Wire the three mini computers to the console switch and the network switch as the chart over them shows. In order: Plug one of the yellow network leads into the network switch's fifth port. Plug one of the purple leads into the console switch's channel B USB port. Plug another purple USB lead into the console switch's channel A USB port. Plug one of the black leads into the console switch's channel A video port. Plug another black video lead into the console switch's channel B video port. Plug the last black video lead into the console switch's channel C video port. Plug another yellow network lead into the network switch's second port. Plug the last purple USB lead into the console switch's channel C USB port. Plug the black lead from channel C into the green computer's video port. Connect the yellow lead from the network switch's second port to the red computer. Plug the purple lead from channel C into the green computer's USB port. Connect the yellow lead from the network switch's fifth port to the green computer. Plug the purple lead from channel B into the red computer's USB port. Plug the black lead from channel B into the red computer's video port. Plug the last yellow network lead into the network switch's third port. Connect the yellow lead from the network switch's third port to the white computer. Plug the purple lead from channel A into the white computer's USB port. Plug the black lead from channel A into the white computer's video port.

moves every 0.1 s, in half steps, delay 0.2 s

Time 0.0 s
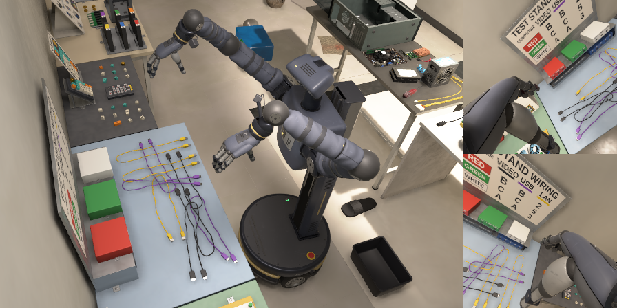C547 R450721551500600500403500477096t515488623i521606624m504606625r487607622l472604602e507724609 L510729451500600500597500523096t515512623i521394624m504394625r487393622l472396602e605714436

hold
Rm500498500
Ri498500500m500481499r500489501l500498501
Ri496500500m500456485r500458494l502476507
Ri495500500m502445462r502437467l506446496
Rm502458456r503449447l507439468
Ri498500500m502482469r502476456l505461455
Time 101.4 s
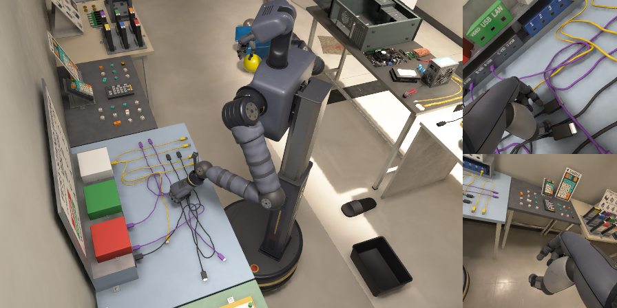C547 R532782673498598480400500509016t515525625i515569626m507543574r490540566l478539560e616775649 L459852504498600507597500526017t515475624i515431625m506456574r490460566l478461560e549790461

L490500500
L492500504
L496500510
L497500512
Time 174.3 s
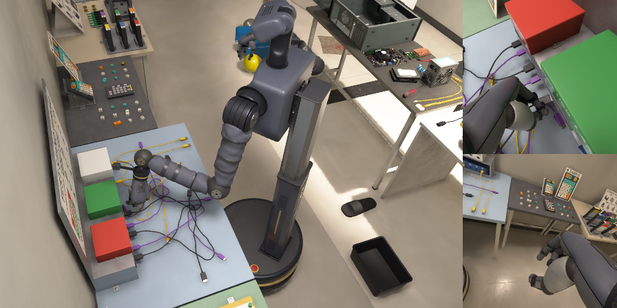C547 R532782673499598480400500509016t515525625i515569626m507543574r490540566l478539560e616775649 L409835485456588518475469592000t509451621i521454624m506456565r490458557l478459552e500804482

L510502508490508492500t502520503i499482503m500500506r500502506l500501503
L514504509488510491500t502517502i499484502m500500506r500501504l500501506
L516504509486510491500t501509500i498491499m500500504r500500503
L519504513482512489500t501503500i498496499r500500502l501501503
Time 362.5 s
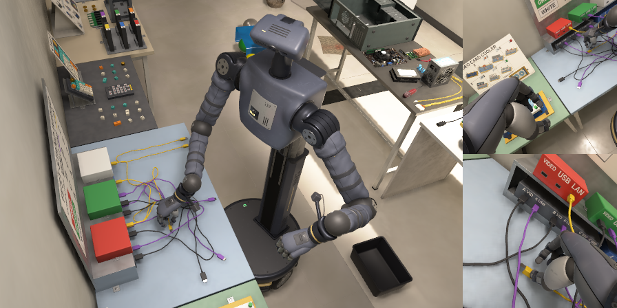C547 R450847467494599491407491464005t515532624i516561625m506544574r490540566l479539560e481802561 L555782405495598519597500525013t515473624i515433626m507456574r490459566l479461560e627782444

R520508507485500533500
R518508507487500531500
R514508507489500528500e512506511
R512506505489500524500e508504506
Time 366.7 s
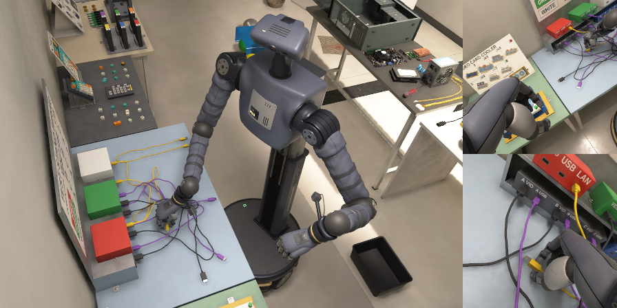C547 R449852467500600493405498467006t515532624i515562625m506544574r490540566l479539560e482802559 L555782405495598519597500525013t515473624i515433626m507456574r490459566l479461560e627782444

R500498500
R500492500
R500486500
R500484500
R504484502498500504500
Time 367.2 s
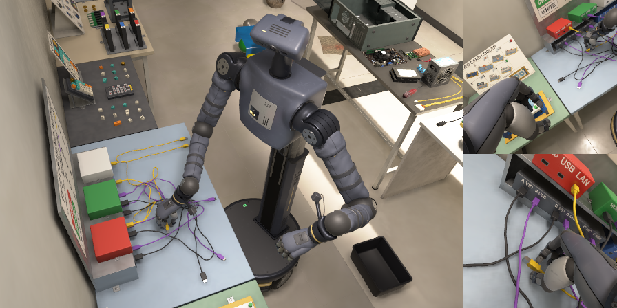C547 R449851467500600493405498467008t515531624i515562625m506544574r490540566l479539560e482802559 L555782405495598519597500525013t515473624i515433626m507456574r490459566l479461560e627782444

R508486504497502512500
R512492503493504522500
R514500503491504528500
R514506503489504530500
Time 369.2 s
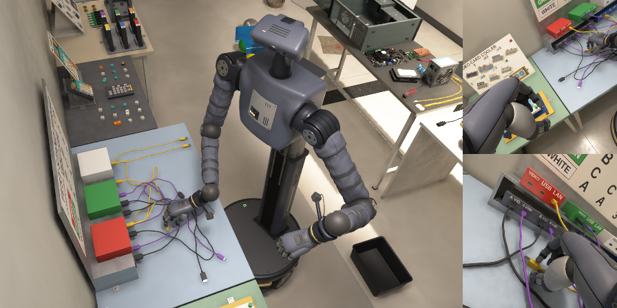C547 R452850467465592484410462478008t515531624i515563625m506544574r490540566l479539560e490805562 L555782405495598519597500525013t515473624i515433626m507456574r490459566l479461560e627782444

R494500498500500496500
hold
hold
hold
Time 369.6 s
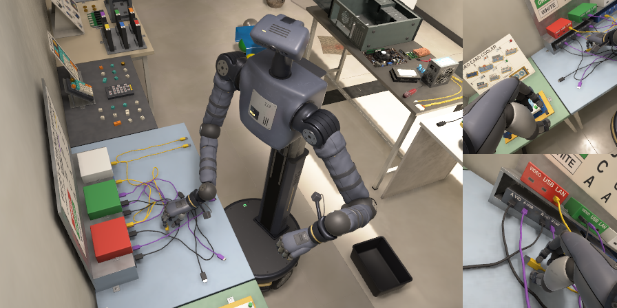C547 R451850467469594484409466478008t515531624i515563625m506544574r490540566l479539560e490805561 L555782405495598519597500525013t515473624i515433626m507456574r490459566l479461560e627782444

R498502502500500506500t500503499i500498499
R496504500499500512500t501507498i501493498m500500498r500500498l500500499
R496502500t501508498m500500497r500500497l501500497
R494500500m500500497r500500497
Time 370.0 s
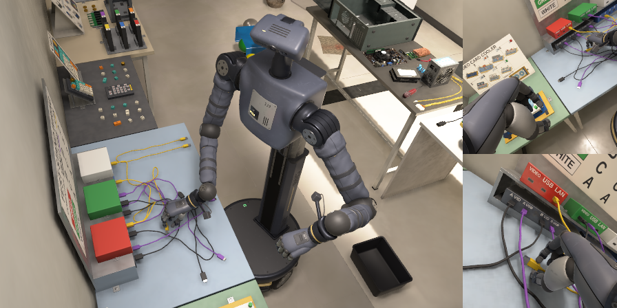C547 R451850467466593484410463478006t515532624i516561625m506544574r490540566l479539560e490805561 L555782405495598519597500525013t515473624i515433626m507456574r490459566l479461560e627782444

R492502498m500500497r500500497l501500497
R492502498t500502500i500498500m500500497r500500497
R492502498500500496500t500501500i500499500m500500497l500501498
R490502498502500490500m500500497r500501498
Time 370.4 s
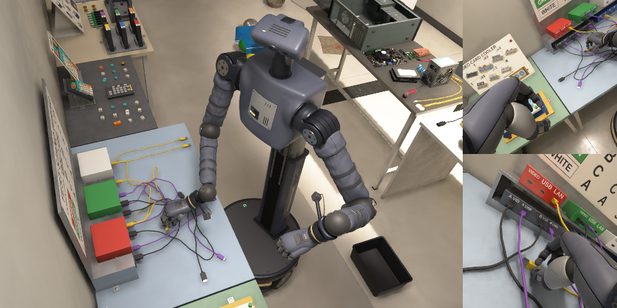C547 R449850467464592484411461478000t516539622i516556624m507544570r490540562l479539556e489805561 L555782406495598519597500525013t515473624i515433626m507456574r490459566l479461560e627782444

R488504497503500486500t500501500i500498500l500501499
R486504497505500482500m500500498r500501498l500501499
R486506497507500478500t500499501i500499500m500500498l500501499
R486508499507500478500t500498501i500501500m500500499
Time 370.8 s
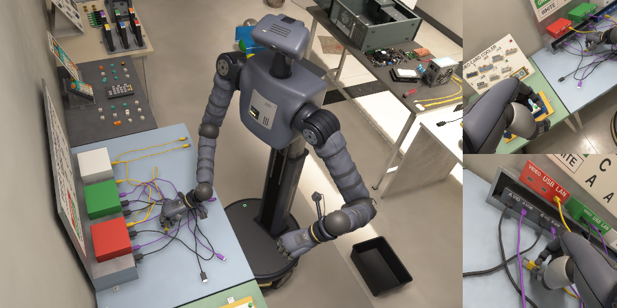C547 R448850466471594485408468478000t516539622i516556624m507544567r490541560l479540554e488804560 L555782406495598519597500525013t515473624i515433626m507456574r490459566l479461560e627782444

R490508498503500486500t500498501i500502500m500500501r499500501l500500501
Rt500497501m500500502l500499502
Ri500502501m500499503r500500503
Rt500497501m500499503l501499502
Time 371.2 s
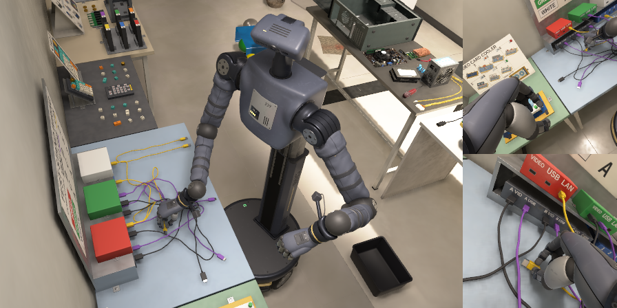C547 R446850466483598487405480477000t515537623i516557624m507544567r490541560l478541554e486804559 L555782406495598519597500525013t515473624i515433626m507456574r490459566l479461560e627782444

Rm500500503r500500502
R498506502i499501500r500500502l501500502
Rm500500502
Rt500499500l500500501
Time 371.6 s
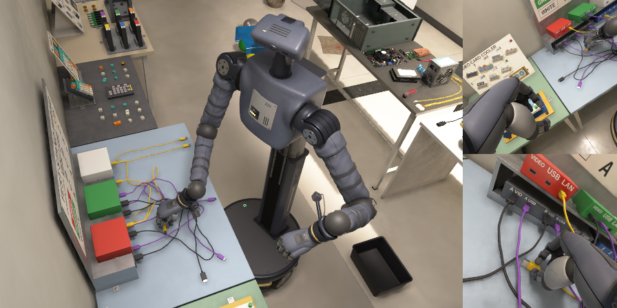C547 R446850466483598487405480477001t515535624i516558625m507544570r490541562l479540556e486804559 L555782406495598519597500525013t515473624i515433626m507456574r490459566l479461560e627782444

R498504502i500501500r500499501
Rl500499501
Rm499500501
Rt500503500i500498500
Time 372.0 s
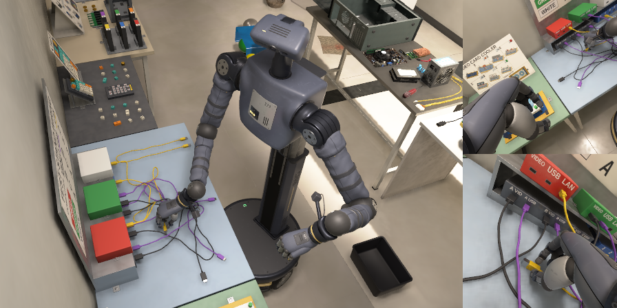C547 R446851466483598488405480477003t515533624i516560625m507543572r490540564l479539558e486804559 L555782405495598519597500525013t515473624i515433626m507456574r490459566l479461560e627782444

R506500504500498500500t500504499i500496499m500500498r500501498l500501499
R512500505500496500500l500501498
R518500507500494500500m500500497r500501498e497502514
R520500507498492500500t500502500i500498500
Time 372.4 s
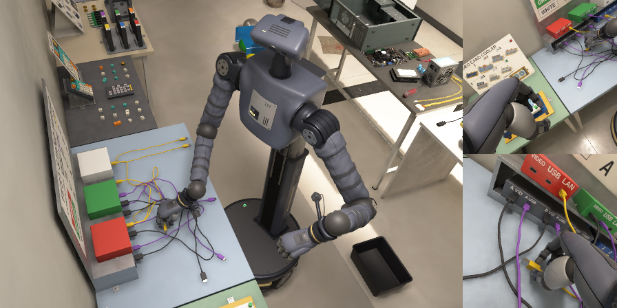C547 R447851467483598488405480476002t515535624i516559625m506544571r490541563l478540557e487804560 L555782405495598519597500525013t515473624i515433626m507456574r490459566l479461560e627782444

R516500505498494500500i500499500
R512500505500496500500t500501500m500500501
Rr500499501l501500501
Ri500499500m500500502
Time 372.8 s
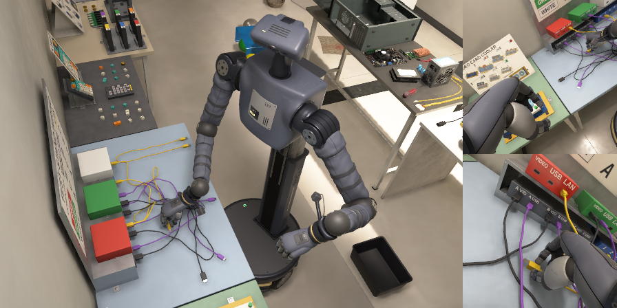C547 R451851468483598486406480472002t515534625i516559625m506544570r490541562l478540556e487804563 L555782405495598519597500525013t515473624i515433626m507456574r490459566l479461560e627782444

R502500500i500500499r500500502
Rt500501500i500500499
Rm500500501r500500501l500499501
Ri500500501
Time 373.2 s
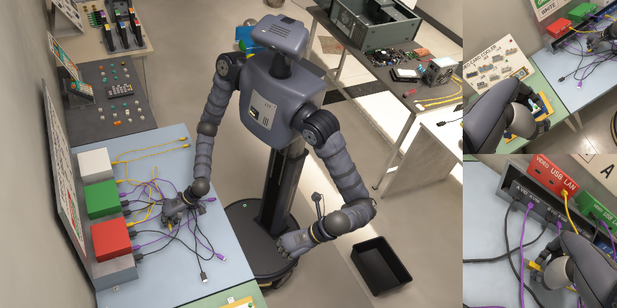C547 R451851468483598486406480472003t515534624i516559625m506544572r490541564l479540557e487804563 L555782405495598519597500525013t515473624i515433626m507456574r490459566l479461560e627782444

Ri500500501
Rt500500499i500499500m500500499l500501499
Rt500498500i500501499
R498500500500498500500
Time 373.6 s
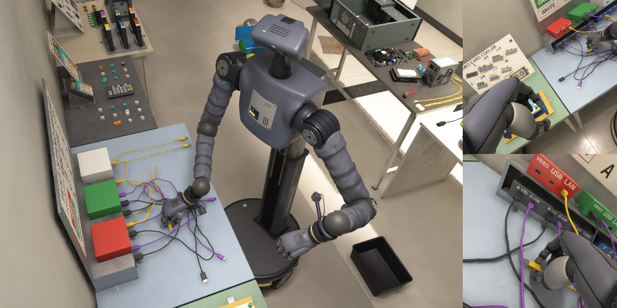C547 R451851468483598486406480472003t515534625i516560626m506543572r490540564l479539558e487804563 L555782405495598519597500525013t515473624i515433626m507456574r490459566l479461560e627782444

hold
Rt500498500m500500501l500500501
Rm500500502r500500501
Ri500502501
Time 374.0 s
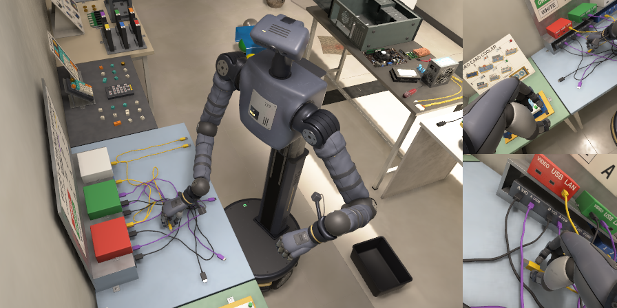C547 R451851468484598486406480471005t515532625i516561625m506544572r490540564l479540557e486804563 L555782405495598519597500525013t515473624i515433626m507456574r490459566l479461560e627782444

R502498500r500500501l500500501
R500492500m500500501
R500486500i499500500r500500501l500499501
R500482500
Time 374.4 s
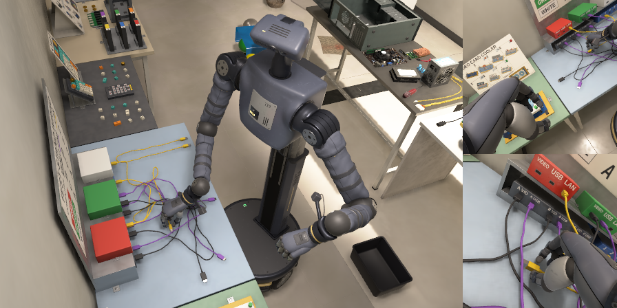C547 R451850468484598486406480471008t515531624i516563626m506544573r490540565l478540559e486804563 L555782405495598519597500525013t515473624i515433626m507456574r490459566l479461560e627782444

R500484502
hold
R500498500
Rl501500500
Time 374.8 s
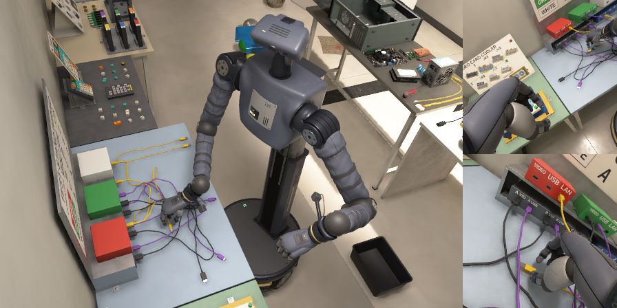C547 R451847468484598486406480471008t515531624i515563626m506544574r490540566l478539559e486804564 L555782405495598519597500525013t515473624i515433626m507456574r490459566l479461560e627782444

hold
R502500500500500502500t500503499i500497499
R504496502498500508500t500507498i501493498m500500498r500500498l500500499
R508498504495500516500t500502500i500498500m499500500r499500500l500500501
R512504503493500524500t500504499i500496499m500500499r500500499l500500499
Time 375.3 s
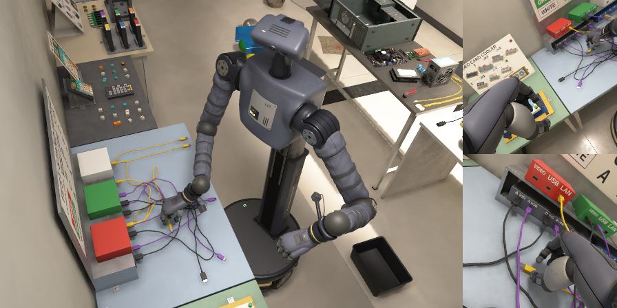C547 R452847468481597486407478471003t515533624i516560625m506544574r490540566l479539559e487804564 L555782405495598519597500525013t515473624i515433626m507456574r490459566l479461560e627782444

R514508503491500528500t501506498i501494498m500500497r500500497l500500497
R514510501491500528500t500497501i500502501m500500501r500500501l500500501
R512510501493500524500t500499500i500501500m500500501r500500501l500500501
R508506502493500520500t500503499i500497499m500500499r500501499l500501499
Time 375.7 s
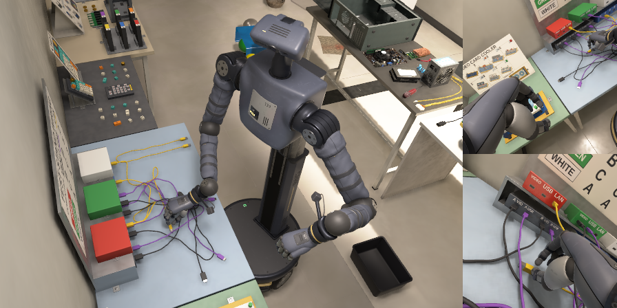C547 R453848468465592481412461472000t516538622i516555623m506544571r490540564l479539557e489805565 L555782405495598519597500525013t515473624i515433626m507456574r490459566l479461560e627782444

R506504502495500514500t500498501i500502501m500500501r500500501l500500501
Ri499504502
Rl500500501
hold
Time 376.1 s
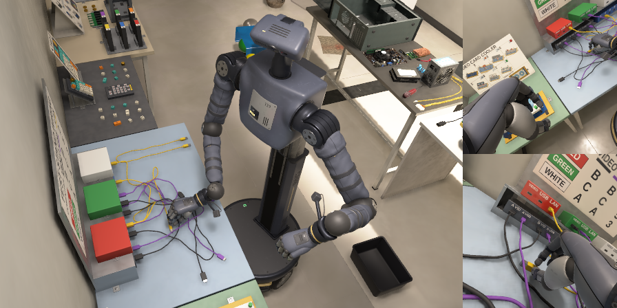C547 R455849468453586478418449474000t515536623i516557625m506543573r490540565l478539559e492806566 L555782405495598519597500525013t515473624i515433626m507456574r490459566l479461560e627782444

hold
R498500502l501500500
R498500504502500500500
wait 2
R500500500
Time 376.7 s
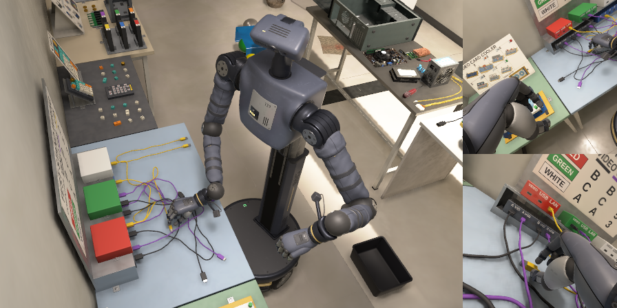C547 R455849469453586478418449474004t515533624i515560626m506543574r490540566l479539559e492806566 L555782405495598519597500525013t515473624i515433626m507456574r490459566l479461560e627782444

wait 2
R500502500502496494500t500498500i500502500
R498504500503492488500
R498506502505494484500e482496509
R498506500505498482500
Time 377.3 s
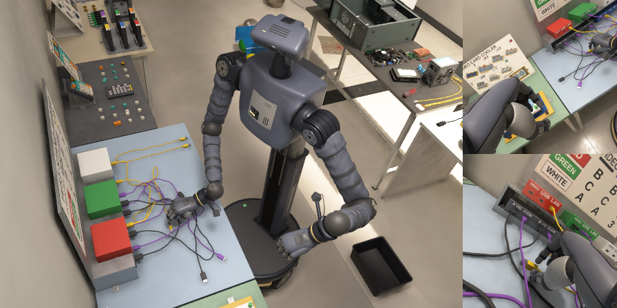C547 R455849469458588478417453471006t515532624i516561626m506544574r490540566l479539559e491806567 L555782405495598519597500525013t515473624i515433626m507456574r490459566l479461560e627782444

R498504498505500484500
R498502498505500484500
R496502498
R492502498
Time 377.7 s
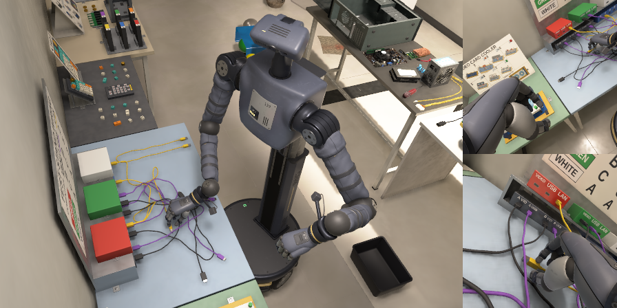C547 R455851469468593481412463469006t515532624i515562626m506544574r490540566l479539559e489805567 L555782405495598519597500525013t515473624i515433626m507456574r490459566l479461560e627782444

R490502498i500500499
R490502498500500502500
R490502496
R490502496500500500500
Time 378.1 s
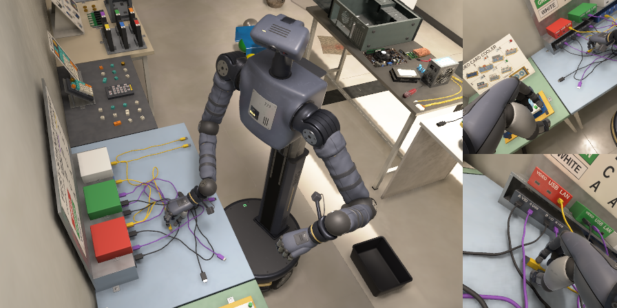C547 R453851468470594482412466468006t515531624i516562625m506544574r490540566l479539559e488805566 L555782405495598519597500525013t515473624i515433626m507456574r490459566l479461560e627782444

R488500497502500496500
R488500497504500492500
R488502495503500488500
R488502495505500486500i500500501
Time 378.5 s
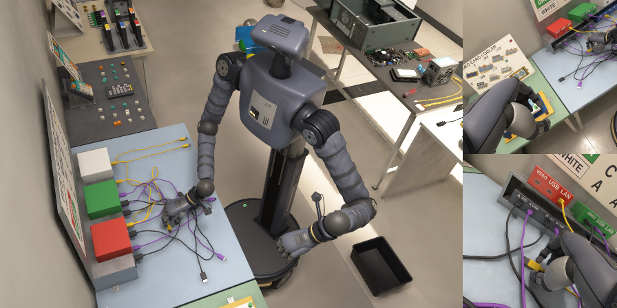C547 R451851468473595483411468468006t515532624i516562625m506544574r490540566l479539559e487805565 L555782405495598519597500525013t515473624i515433626m507456574r490459566l479461560e627782444

R488502497507500482500
R488502497507500480500
R492502498505500486500
hold
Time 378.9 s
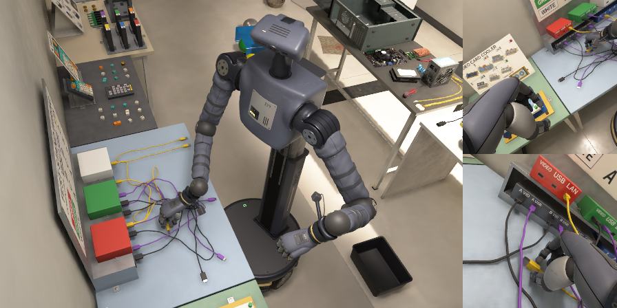C547 R449851467485598487407482467006t515532624i516562626m506543574r490540566l479539559e484804563 L555782405495598519597500525013t515473624i515433626m507456574r490459566l479461560e627782444

hold
hold
R500492500t500501500i500498500
R500486500
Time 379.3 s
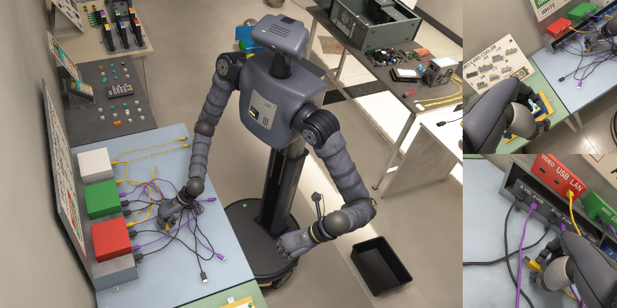C547 R449851467488599488407485466006t515532624i516562626m506543574r490540566l479539559e484803562 L555782405495598519597500525013t515473624i515433626m507456574r490459566l479461560e627782444

R500480500
R500480500500500502500
R504486502497502512500
R510496504493506522500
